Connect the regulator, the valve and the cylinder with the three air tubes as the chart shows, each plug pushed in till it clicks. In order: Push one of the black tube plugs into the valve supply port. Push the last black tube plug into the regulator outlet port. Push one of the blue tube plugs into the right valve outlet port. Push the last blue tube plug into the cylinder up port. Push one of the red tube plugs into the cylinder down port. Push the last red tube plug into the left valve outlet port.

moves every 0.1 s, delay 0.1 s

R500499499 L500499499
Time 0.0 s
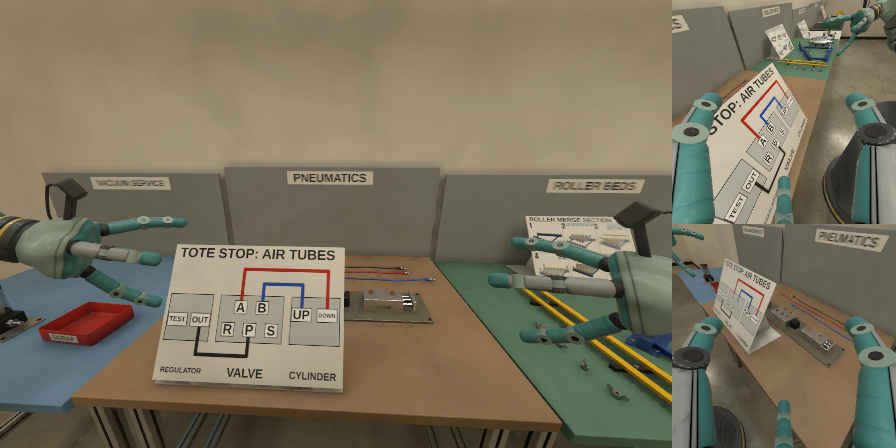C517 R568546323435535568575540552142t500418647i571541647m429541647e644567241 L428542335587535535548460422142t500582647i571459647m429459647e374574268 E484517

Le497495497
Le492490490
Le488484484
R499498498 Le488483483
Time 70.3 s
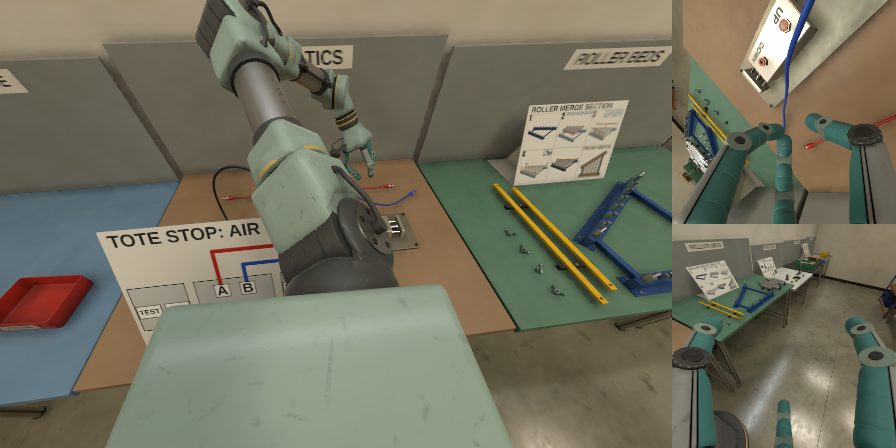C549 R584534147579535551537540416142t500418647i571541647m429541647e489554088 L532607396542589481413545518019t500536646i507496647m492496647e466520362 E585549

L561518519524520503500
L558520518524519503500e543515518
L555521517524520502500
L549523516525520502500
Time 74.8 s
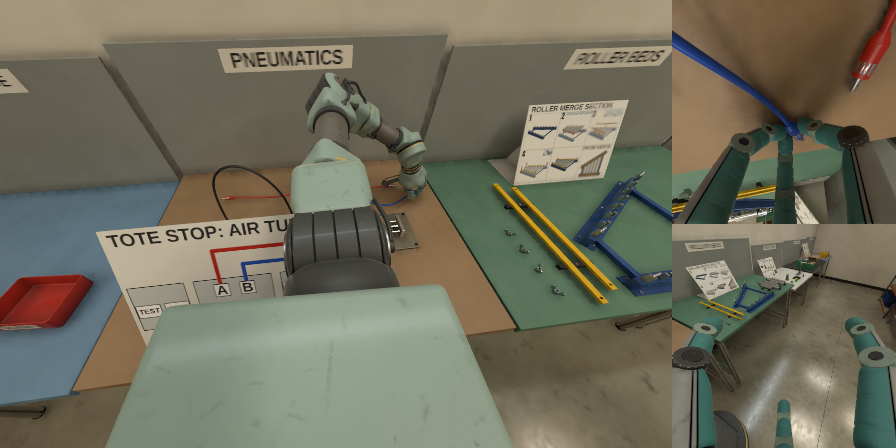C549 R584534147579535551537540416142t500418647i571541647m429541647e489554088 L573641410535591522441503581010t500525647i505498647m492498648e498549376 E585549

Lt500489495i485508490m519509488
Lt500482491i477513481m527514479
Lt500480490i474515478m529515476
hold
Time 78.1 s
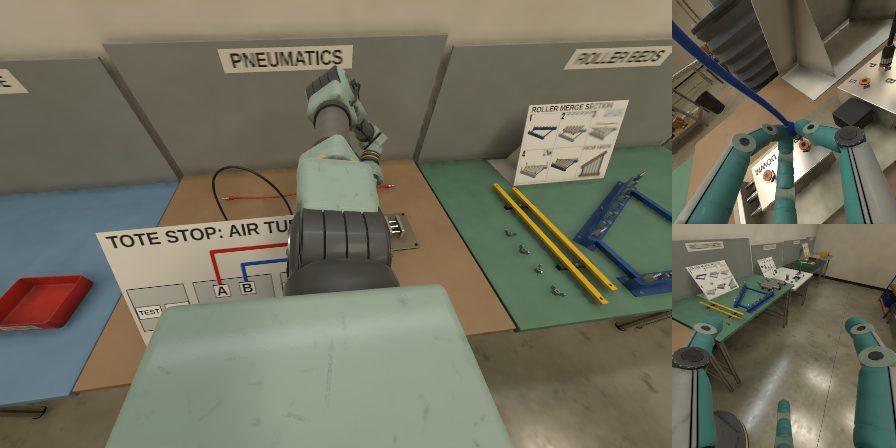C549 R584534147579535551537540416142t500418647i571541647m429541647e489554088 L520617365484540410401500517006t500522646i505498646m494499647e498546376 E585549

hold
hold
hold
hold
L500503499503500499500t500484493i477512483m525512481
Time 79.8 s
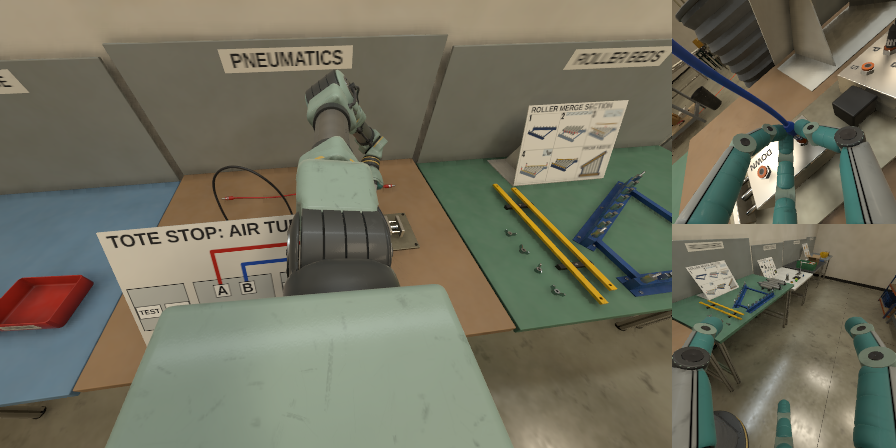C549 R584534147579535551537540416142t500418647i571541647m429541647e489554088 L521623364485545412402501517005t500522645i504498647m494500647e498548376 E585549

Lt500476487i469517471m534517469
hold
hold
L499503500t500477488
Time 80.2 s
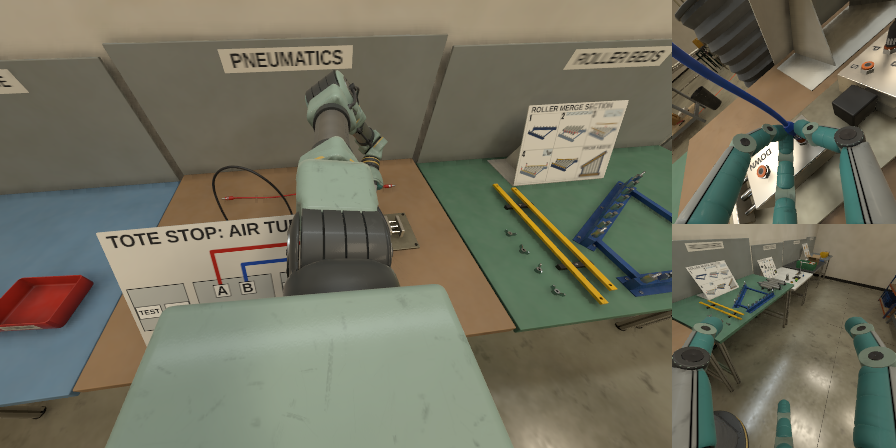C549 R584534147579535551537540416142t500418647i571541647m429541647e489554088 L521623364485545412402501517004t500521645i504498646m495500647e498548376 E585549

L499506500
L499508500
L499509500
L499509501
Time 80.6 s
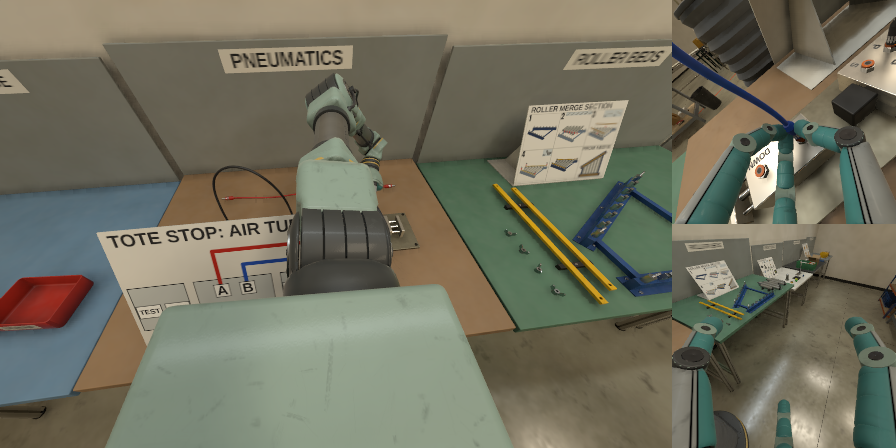C549 R584534147579535551537540416142t500418647i571541647m429541647e489554088 L521624365485545412401501517004t500521645i505499646m495500647e498551376 E585549

L499508501
L499507500
L499506500
L499506500
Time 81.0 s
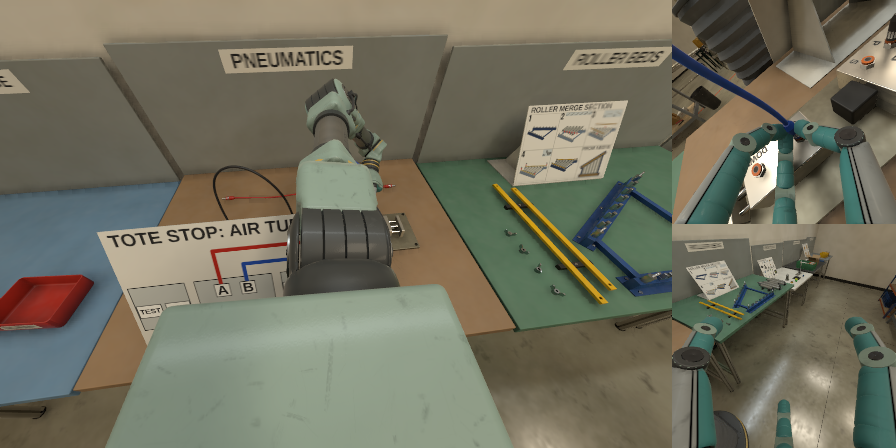C549 R584534147579535551537540416142t500418647i571541647m429541647e489554088 L521625365485545412401501517004t500521645i505499647m496500647e498552376 E585549

hold
L499507500
hold
hold
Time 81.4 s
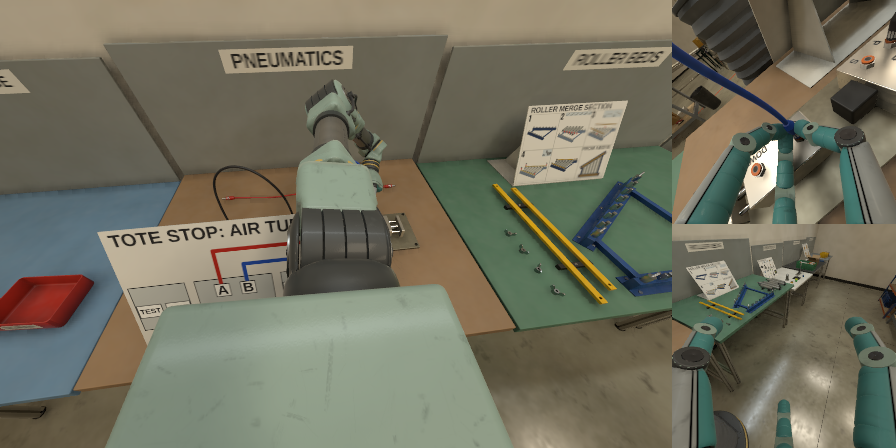C549 R584534147579535551537540416142t500418647i571541647m429541647e489554089 L521626365485545412401500517004t500521645i506499647m496500647e498553377 E585549

hold
L499502500
L499498500
L499497500
hold
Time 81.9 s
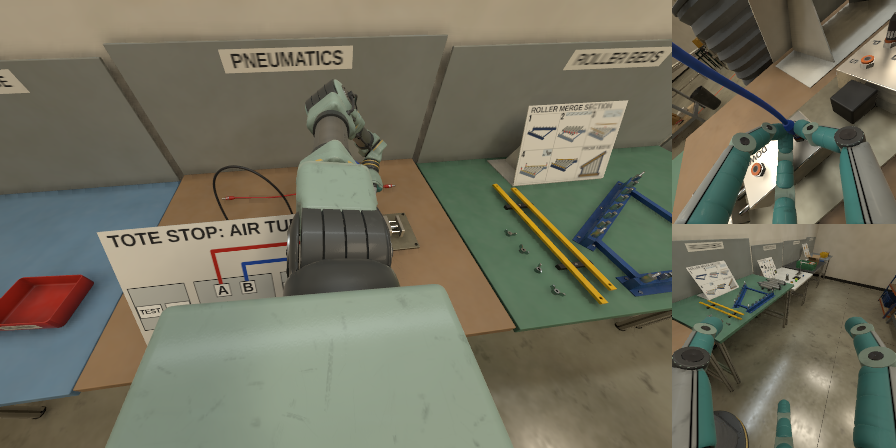C549 R584534147579535551537540416142t500418647i571541647m429541647e489554088 L521625365485545412402501517004t500521645i505499647m496500647e498551376 E585549

Lt500479489i470515474m530515473
Lt500483492i474513479m526513478
Lt500480490i471515476m529514475
Lt500484493i475513481m525512480
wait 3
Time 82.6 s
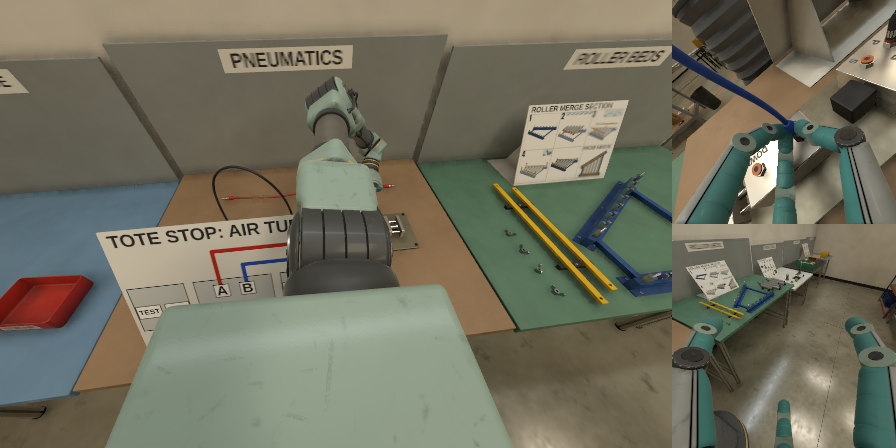C549 R584534147579535551537540416142t500418647i571541647m429541647e489554088 L521625365485545412402501517005t500522645i505499647m496500647e498551376 E585549

Lt500514500i501497500m497496500
Lt500512499
Lt500511498
Lt500510500m500498499
Lt500504501m501499499
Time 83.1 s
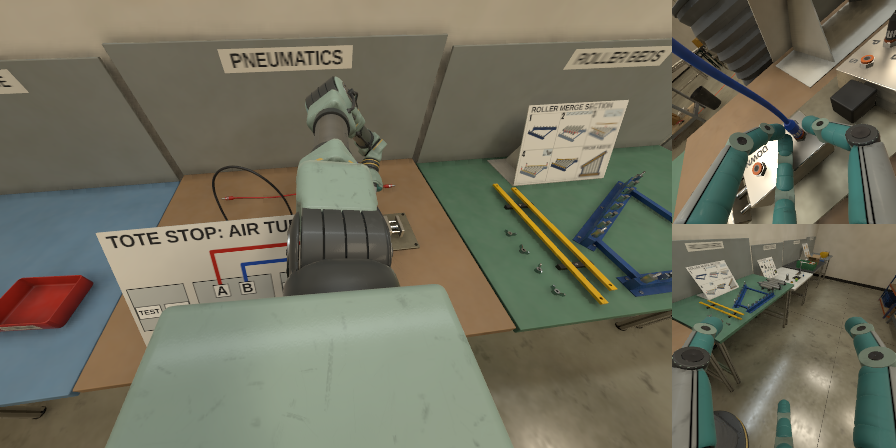C549 R584534147579535551537540416142t500418647i571541647m429541647e489554088 L521625365485545412402501517017t500533644i507496647m492496647e498551376 E585549

Lt500502502
Lt500499502
hold
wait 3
L501488508
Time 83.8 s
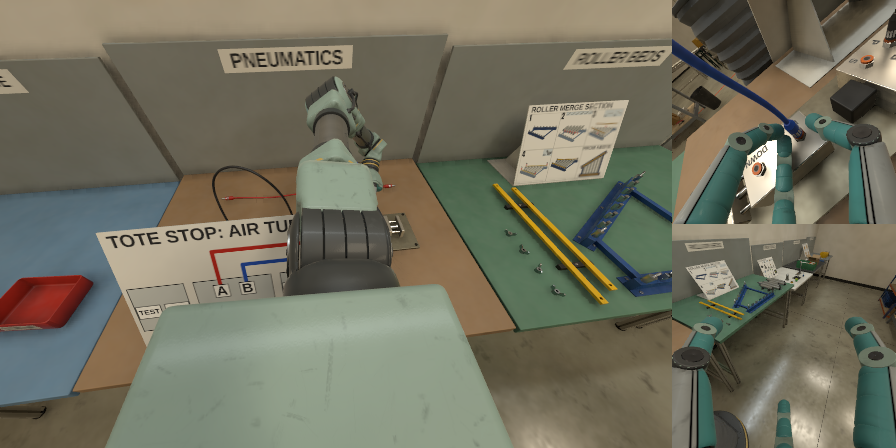C549 R584534147579535551537540416142t500418647i571541647m429541647e489554088 L521625365485545412402501517019t500536647i507496647m492496647e498551376 E585549

L503478518502502498500
L506471529508507492500
L507472535514512485500
L508478535518514482500
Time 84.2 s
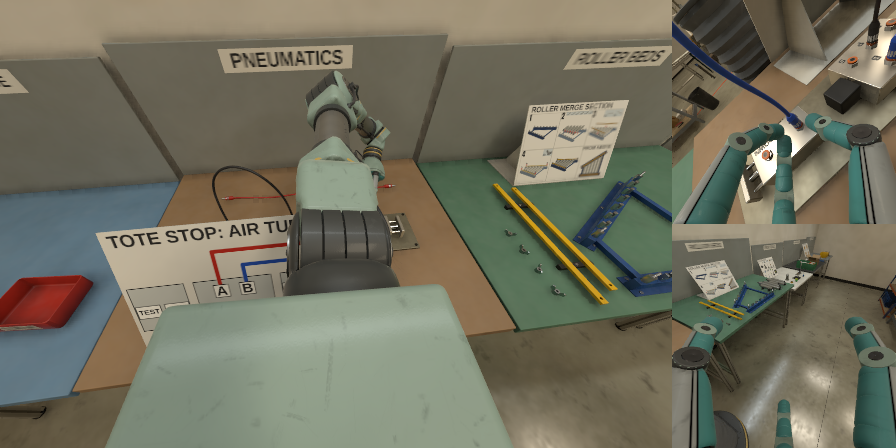C549 R584534147579535551537540416142t500418647i571541647m429541647e489554088 L523617374483554417403508525019t500536647i507496647m492496647e499546376 E585549

L507485533520515481500
L507491531520515481500
L507495531520516480500
L507498531519516480500
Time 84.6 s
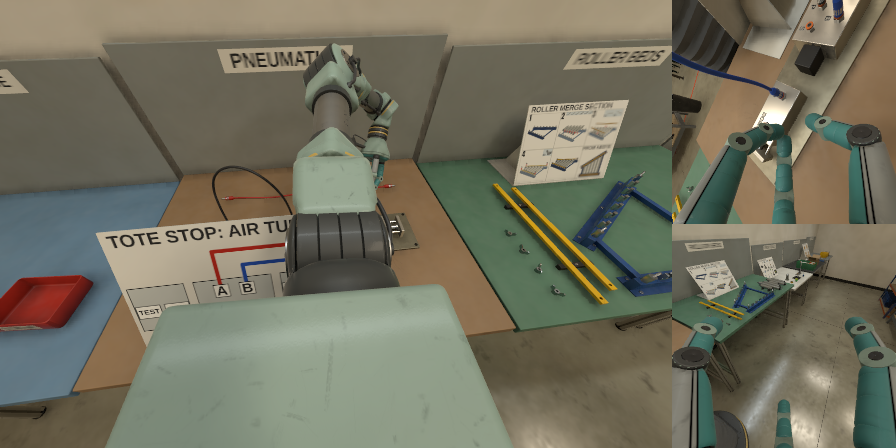C549 R584534147579535551537540416142t500418647i571541647m429541647e488554088 L526614387485576437414521547019t500536647i507496647m492496647e498536374 E585549

L507500531520515480500
L507503531520515481500
L507504531520515481500
L507506530520515481500
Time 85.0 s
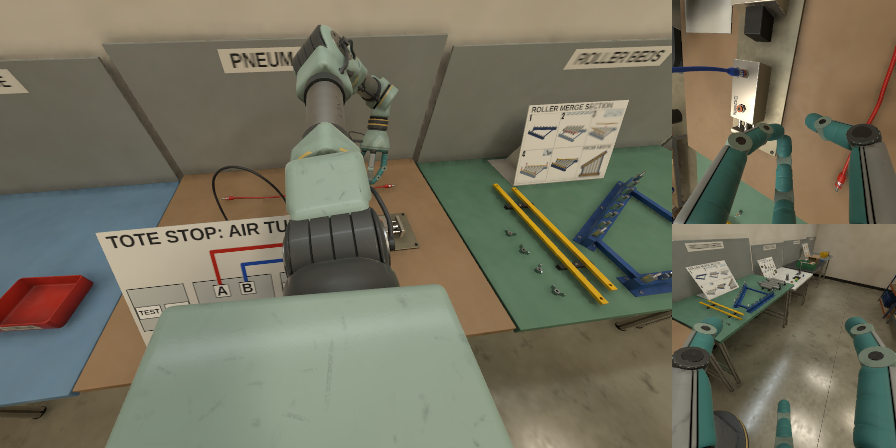C549 R584534147579535551537540416142t500418647i571541647m429541647e488554088 L529616400495592460432526568019t500536647i507496647m492496647e493531373 E585549

L506507529520515480500
L505509527520515480500
L505510525520515480500
L504511523520515481500
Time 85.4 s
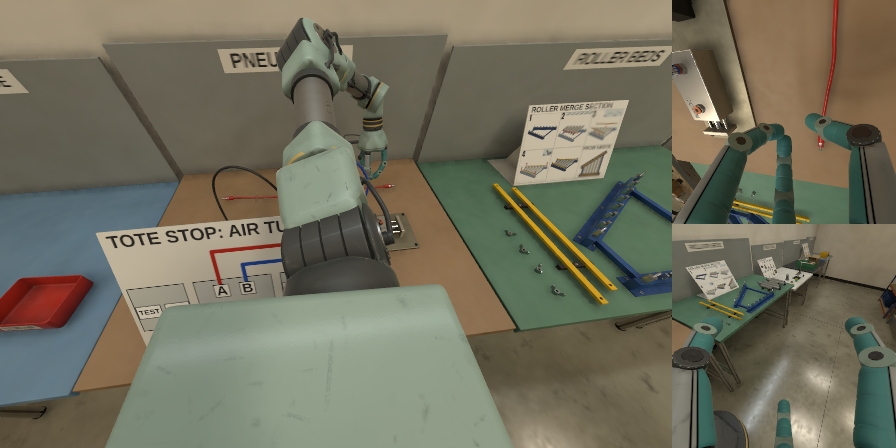C549 R584534147579535551537540416142t500418647i571541647m429541647e489554088 L532620411514598484453521586019t500536647i507496647m492496647e486529371 E585549

L503513521520515481500
L503516519518515482500
L502518516516513484500
L502518510512509489500
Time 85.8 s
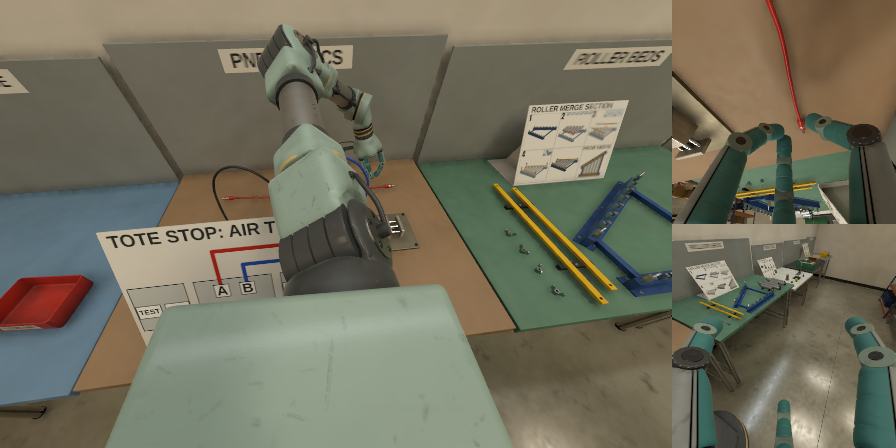C549 R584534147579535551537540416142t500418647i571541647m429541647e489554088 L534626419534594501474509596019t500536647i507496647m492496647e478533371 E585549

L501515505508505493500
L500509502
hold
hold
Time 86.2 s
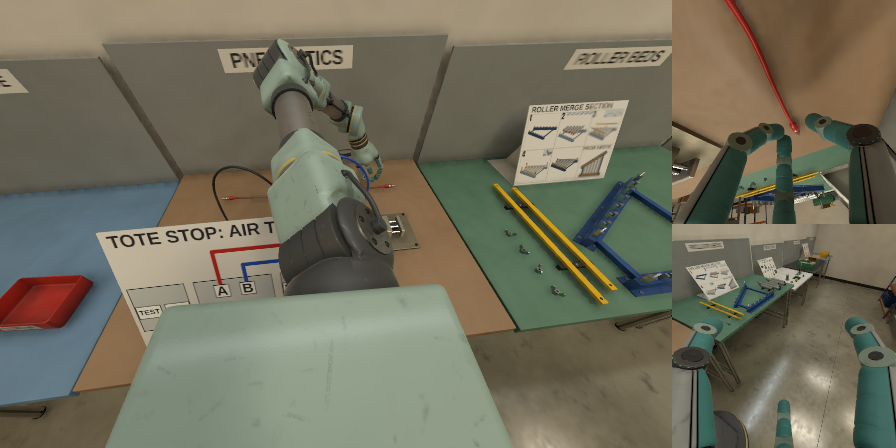C549 R584534147579535551537540416142t500418647i571541647m429541647e489554088 L534630420540591506478503598019t500536647i507496647m492496647e476536371 E585549

hold
B501500500
B509499500
B522497500
B533496500
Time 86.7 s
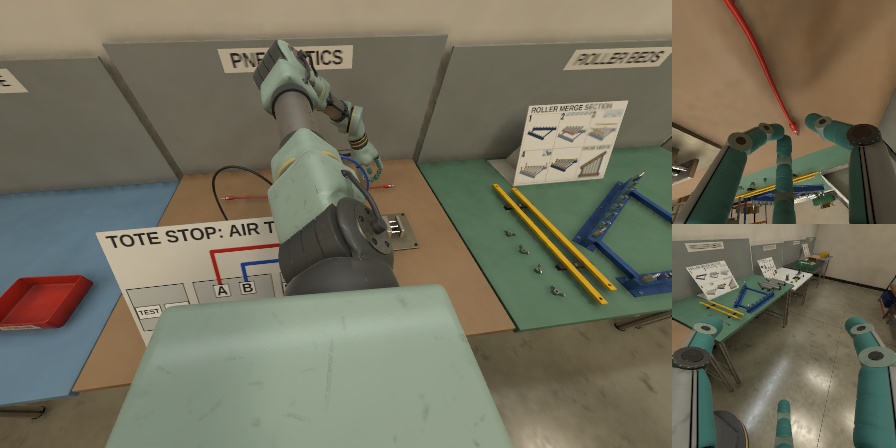C549 R584533147579534551537540416142t500418647i571541647m429541647e493554088 L535630420541591506478503598019t500536647i507496647m492496647e480536371 E585549

B536496500
B529497500
hold
hold
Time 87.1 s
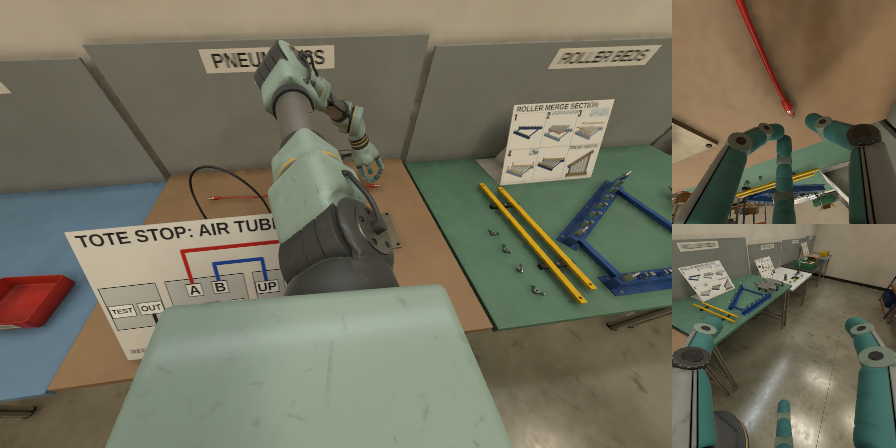C549 R584535148578536551536541416142t500418647i571541647m429541647e485554088 L533631420539592506478503598019t500536647i507496647m492496647e472536371 E585549

hold
hold
hold
hold
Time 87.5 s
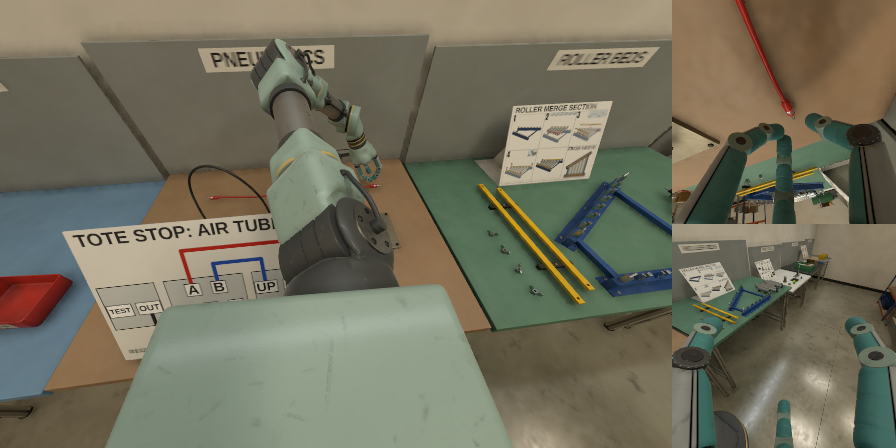C549 R584533147579534551537540416142t500418647i571541647m429541647e491554088 L535630420541591506478503598019t500536647i507496647m492496647e479536371 E585549

hold
hold
hold
hold
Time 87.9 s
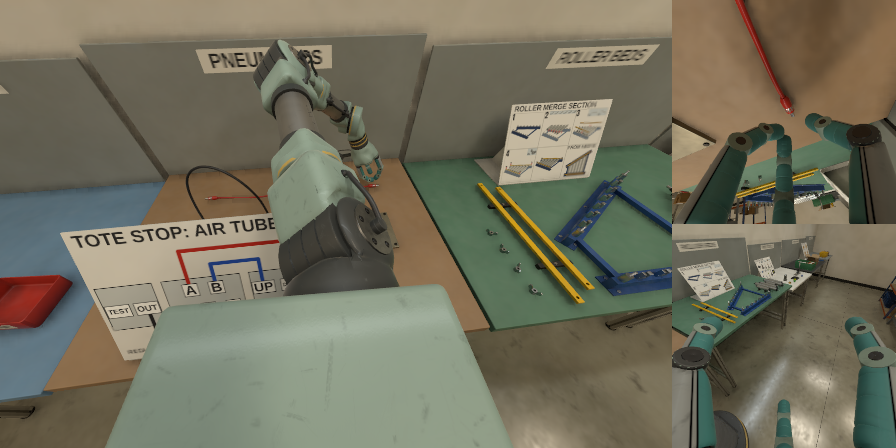C549 R584534147578535551537540416142t500418647i571541647m429541647e488554088 L534630420540592506478503598019t500536647i507496647m492496647e475536371 E585549

hold
hold
L501503500500502500500
L500508500500504500500
